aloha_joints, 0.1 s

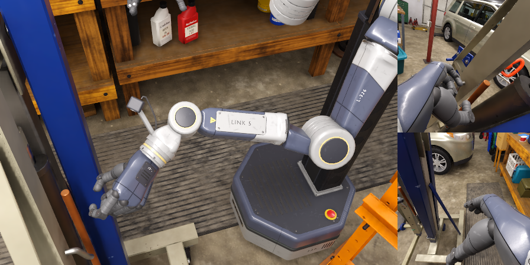R joints -56 81 75 114 -36 -97 -16, 511 -78 1152, 12 63 -76, 97 -25 -5, 96, tips 15 -12 123, 21 106 124, 4 106 125, -13 107 122, -28 104 102. L joints 26 42 -47 66 -32 -53 126, 738 305 1013, 84 -11 -53, -24 -95 -18, 19, tips 17 -23 106, 17 -71 108, 6 -44 74, -10 -40 66, -22 -39 60. Torso joints 647. Camera 639 697 1658, -18 -60 -78, -96 28 0
[0.447, 0.740, -0.819, 1.159, -0.551, -0.930, 2.204, 0.20, 0.017, -0.023, 0.106, 0.017, -0.071, 0.108, 0.006, -0.044, 0.074, -0.010, -0.040, 0.066, -0.022, -0.039, 0.060, -0.970, 1.405, 1.311, 1.998, -0.632, -1.701, -0.282, 1.00, 0.015, -0.012, 0.123, 0.021, 0.106, 0.124, 0.004, 0.106, 0.125, -0.013, 0.107, 0.122, -0.028, 0.104, 0.102, 0.647]

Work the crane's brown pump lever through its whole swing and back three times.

[0.369, 0.811, -0.797, 1.001, -0.567, -0.885, 2.276, 0.19, 0.017, -0.023, 0.106, 0.017, -0.071, 0.108, 0.006, -0.044, 0.075, -0.010, -0.040, 0.065, -0.022, -0.039, 0.059, -0.969, 1.405, 1.311, 1.998, -0.632, -1.701, -0.283, 1.00, 0.015, -0.012, 0.123, 0.021, 0.106, 0.124, 0.004, 0.106, 0.125, -0.013, 0.107, 0.122, -0.028, 0.104, 0.102, 0.647]
